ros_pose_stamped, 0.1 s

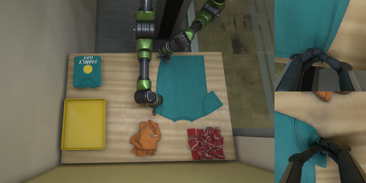R 703 -122 15, 0 -2 -100, 8 -100 2, 0, tips 0 -5 141, 12 7 144, -12 7 144. L 392 -65 15, 0 3 -100, 8 -100 -3, 0, tips 0 6 142, 12 -6 144, -12 -6 144. Base. Camera 879 -219 1093, -22 0 -97, -7 100 1
right_pose: {position: {x: 0.7027, y: -0.1215, z: 0.0150}, orientation: {x: 0.999, y: 0.042, z: 0.001, w: 0.008}}
right_gripper: {position: 0.0000}
right_thumb: {thumb_x: 0.0000, thumb_y: -0.0050, thumb_z: 0.1415}
right_index: {index_x: 0.0115, index_y: 0.0067, index_z: 0.1438}
right_middle: {middle_x: -0.0115, middle_y: 0.0071, middle_z: 0.1436}
left_pose: {position: {x: 0.3924, y: -0.0646, z: 0.0149}, orientation: {x: -0.999, y: -0.042, z: -0.001, w: 0.016}}
left_gripper: {position: 0.0000}
left_thumb: {thumb_x: 0.0000, thumb_y: 0.0065, thumb_z: 0.1420}
left_index: {index_x: 0.0115, index_y: -0.0056, index_z: 0.1436}
left_middle: {middle_x: -0.0115, middle_y: -0.0058, middle_z: 0.1437}
base: {forward: 0.0000, left: 0.0000, turn_left: 0.000}

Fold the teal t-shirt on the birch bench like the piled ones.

right_pose: {position: {x: 0.7012, y: -0.1189, z: 0.0112}, orientation: {x: 0.999, y: 0.042, z: -0.001, w: 0.007}}
right_thumb: {thumb_x: 0.0000, thumb_y: 0.0090, thumb_z: 0.1345}
right_index: {index_x: 0.0115, index_y: -0.0040, index_z: 0.1388}
right_middle: {middle_x: -0.0115, middle_y: -0.0047, middle_z: 0.1386}
left_pose: {position: {x: 0.3923, y: -0.0627, z: 0.0124}, orientation: {x: -0.999, y: -0.042, z: 0.000, w: 0.017}}
left_thumb: {thumb_x: 0.0000, thumb_y: -0.0085, thumb_z: 0.1339}
left_index: {index_x: 0.0115, index_y: 0.0043, index_z: 0.1386}
left_middle: {middle_x: -0.0115, middle_y: 0.0051, middle_z: 0.1387}
